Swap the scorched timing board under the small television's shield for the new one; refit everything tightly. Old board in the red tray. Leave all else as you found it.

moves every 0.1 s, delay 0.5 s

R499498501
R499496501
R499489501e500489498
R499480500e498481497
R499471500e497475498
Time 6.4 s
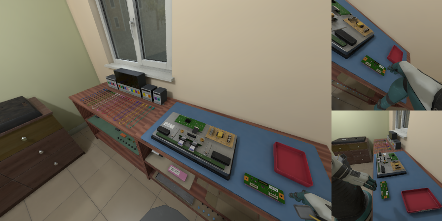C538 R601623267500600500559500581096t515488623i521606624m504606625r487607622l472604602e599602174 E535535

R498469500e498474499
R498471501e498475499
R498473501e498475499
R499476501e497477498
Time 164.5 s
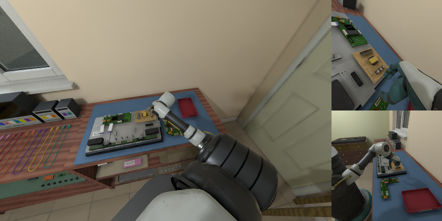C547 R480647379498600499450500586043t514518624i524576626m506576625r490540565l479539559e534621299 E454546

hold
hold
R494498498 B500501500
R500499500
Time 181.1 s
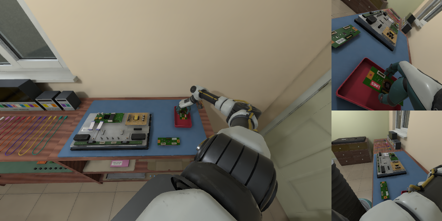C547 R536660396501600506400500510052t514512624i525578626m506579625r490543556l478542551e578584321 E454546

R499518498
R499512499
R499505499
hold
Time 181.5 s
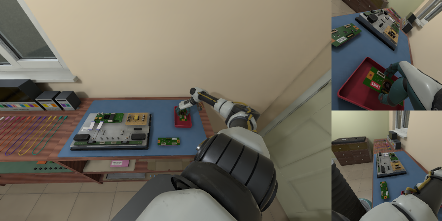C547 R535664395501600506400500510052t513512624i525578626m506579626r490543556l478542551e577586320 E454546

hold
Rt501508500i499496500m500496499
Rt500503500i500498500m500499500
Rt500499500i500501500m500501500
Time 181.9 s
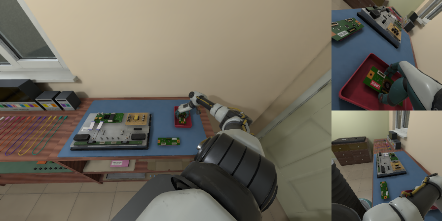C547 R535671394501600506400500510052t514512624i524579625m506579626r490543556l478542551e573593319 E454546

Rt500497500i500503500m500504500
Rt500495500i500506500m500505500
Ri500507500m500506500r500500503l501499504
Rt500498500i500507500m500503500r500499504l500499503
Rt501500500i500503500r500498507l501498506
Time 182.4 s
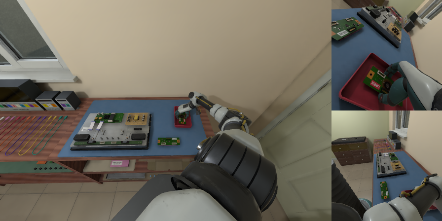C547 R535671394501600506400500510052t514512624i524579625m506579625r490543556l478542551e573594319 E454546

R500496499i499500500r500499504l500499503
R500485499r500500504l500500503
R498472499501501500500r500500502l500500502
R489465497500504500500i500499500r500500502
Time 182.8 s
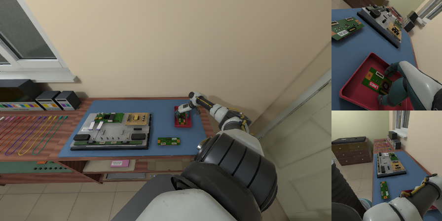C547 R535671394501600506400500510062t514507624i524584625m506584626r490542556l478541551e573594319 E454546

R477469492500508500500r500500502
R461481488499512501500r500500502l501500501
R450491484499516501500
R450498480499518501500r500499501
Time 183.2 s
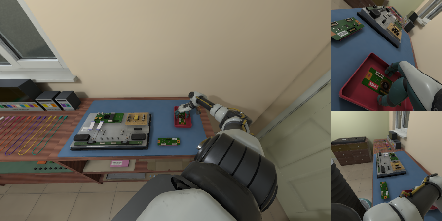C547 R535670394501600506400500510064t515507624i524587625m506586626r490541563l478540557e574593319 E454546

R459498477500518501500l500500501
R474499477500518501500
R483498478500519501500
R489499478499520501500
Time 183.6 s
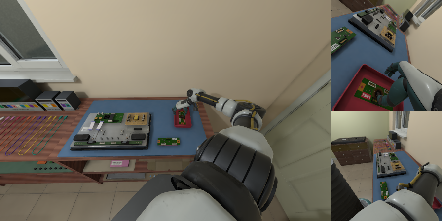C547 R527659393501600506402500519064t515507624i524586625m506586626r490541565l478539558e581582319 E454546

R492499477499520501500
R495499475499520500500
R496499473500520500500
R497499472500520500500
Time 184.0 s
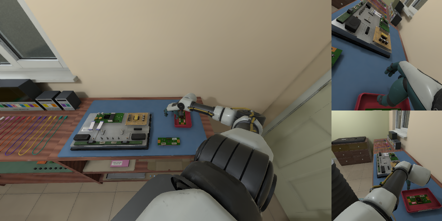C547 R512659385501600505409499541064t515507624i524586625m506586626r490540566l479539559e582588314 E454546

R498499472499520501500
R498499472499520501500
R498499473499520501500
R498499473500520500500
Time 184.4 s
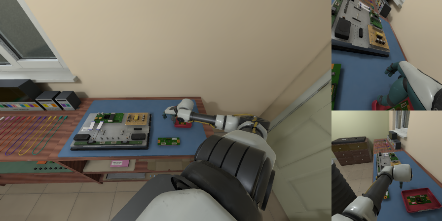C547 R508659376502600503423499563064t515507624i524586625m506586626r490540566l479539560e585591309 E454546

R497499473500520500500
R497499472499520500500
R497499472499520500500
R497499473499520500500
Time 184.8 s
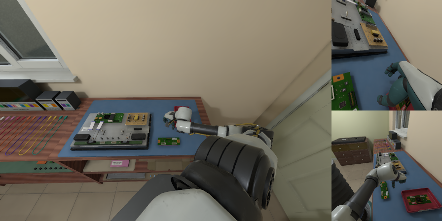C546 R508659366501600502442499582064t515507624i524586625m506586626r490540566l479539560e587597300 E454546

R497500473499520500500
R497504476499517500500
R498509480499514500500
R499517488500509500500
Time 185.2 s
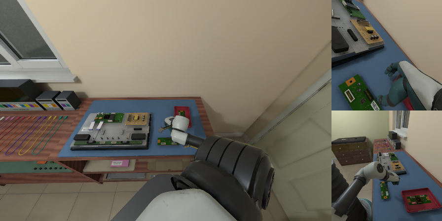C546 R507659355501600502466499594063t515507624i524586625m506586626r490540566l479539560e581612285 E454546

R499521495
R499516499
hold
hold
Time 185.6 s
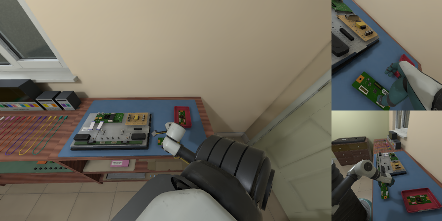C546 R507659345500600500492500600063t515507624i524586625m506586626r490540566l479539560e566626267 E454546

R499499499
hold
R499502500
R498508500501500500500
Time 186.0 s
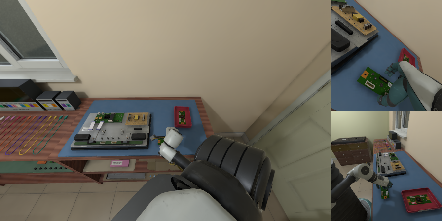C546 R507666342500600500500500600063t515507624i524586625m506586626r490540566l479539560e560629259 E454546

R498511500
R499511499501500500500
R499507500
hold
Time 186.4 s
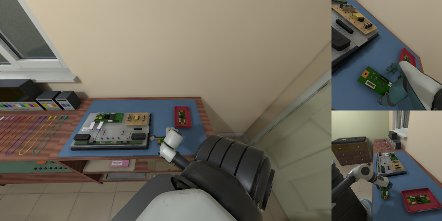C546 R507666342500600500500500600063t515507624i524586625m506586626r490540566l479539560e560629258 E454546

hold
hold
hold
hold
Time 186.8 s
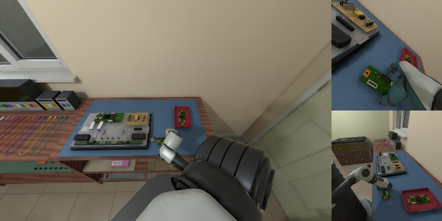C546 R506670342500600501500499600063t515507624i524586625m506586626r490540566l479539560e560629257 E454546

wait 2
Rt500510500i500495500m501495500
hold
Rt500505500i500495500m500495500
Rt500498500i500499500m500499500
Rt500503500i500498500m500498499r500500499l500500499
Rt500506499m500498499r500500497l500500497
Ri500498500
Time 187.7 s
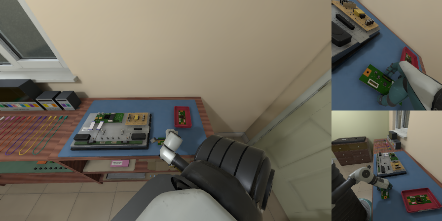C546 R506671342500600502500498600061t515509624i524585625m506585626r490540566l479539560e559629256 E454546

Rt500506500i500497500m500497500r500500497
Rr500500497l501501498
Rr500500497l501501498
Rl501501498
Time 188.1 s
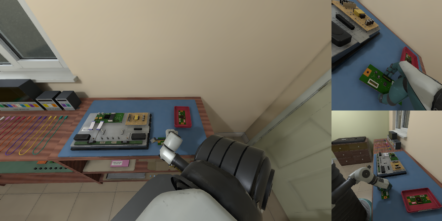C546 R506671342500600502500498600054t515513625i524582625m507581625r490540566l478539559e559629256 E454546

hold
Rr500501499l500500499
hold
hold
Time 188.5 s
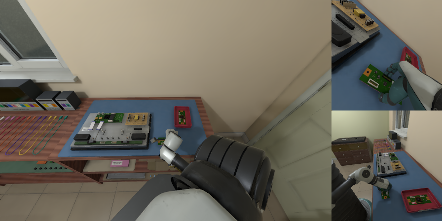C546 R506671342500600502500498600053t515514625i524581626m507581625r490540562l479540556e559629256 E454546

Rt501506499r499501499l500500499
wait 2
R499497500
R499495500
R499492500
R498489500
R498490500
hold
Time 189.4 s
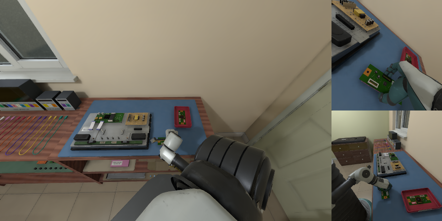C546 R506671342500600502500498600053t515514624i524581626m507581626r490541559l478541553e559629256 E454546

hold
R499498500
hold
R499496499
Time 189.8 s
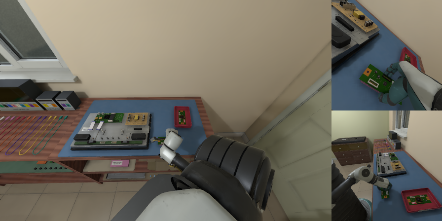C546 R506669342500600502500498600053t515514624i524581626m507581626r490541559l478541553e560629257 E454546

R499488499
R497477501
R493471509500497500500
R488471519500493500500
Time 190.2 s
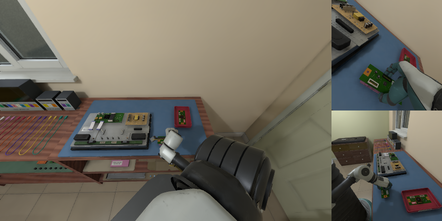C546 R506668342500600502500498600053t515514624i524581626m507581626r490541559l478541553e560629257 E454546

R484478529500489499500
R480485536500486499500
R477489539500485500500
R477489539500485500500
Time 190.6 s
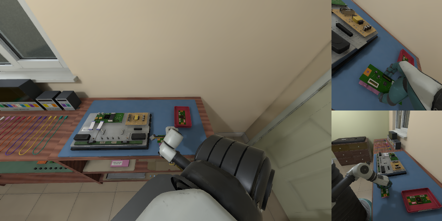C546 R506662343500600502499498600053t515514624i524581626m507581626r490541559l478541553e560629259 E454546

R477489538500485500500
R477489539500485500500
R477490539500485501500
R479490537501486501500
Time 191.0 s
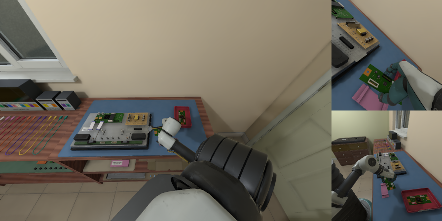C546 R500655354500600502484499599053t515514624i524581626m507581626r490541559l478541553e561628274 E454546

R482491532501487501500
R485492525501490500500
R491495514500494500500
hold
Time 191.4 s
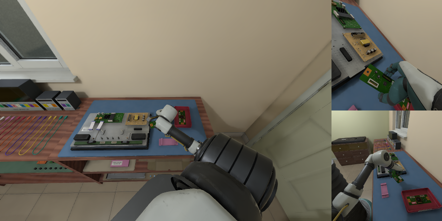C546 R492651369500600501465499594053t515514624i524581626m507581626r490541559l478541553e557625290 E454546

hold
R500498499501500500500
hold
hold
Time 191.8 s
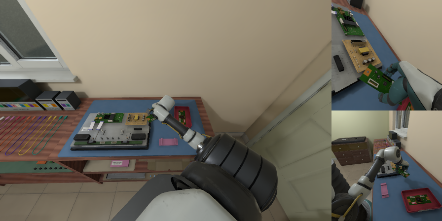C547 R486649381500600501450499587053t515514624i524581626m507581626r490541559l478541553e551623301 E454546

B501501499
B503506497
B506512494
B509520490
